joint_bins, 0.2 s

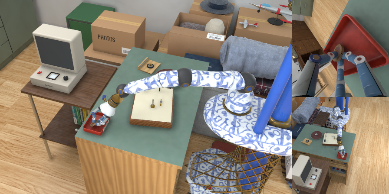R joints -28 74 -21 46 53 31 159, 780 313 874, 50 37 -78, -83 -7 -56, 4, tips 0 -15 146, 7 4 146, -5 3 146. Torso joints 566. Base. Camera 227 1250 2070, 21 -70 -68, -95 -31 3

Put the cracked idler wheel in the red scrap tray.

128 128 128 128 128 128 128 7 128 124 129 133 130 130 123 130 130 128 128 128 128
